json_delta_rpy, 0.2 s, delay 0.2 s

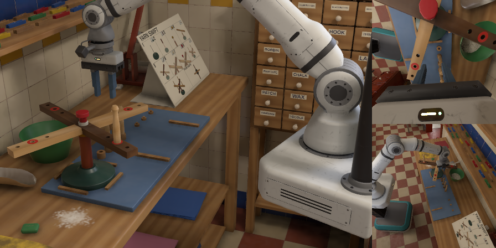R 649 233 1027, -1 0 -100, 95 30 -1, 38. Base. Camera -372 1139 1539, 57 -71 -41, -78 -62 -1

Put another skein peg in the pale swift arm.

{"arm": {"position": {"x": 6.4, "y": -4.6, "z": -21.6}}}
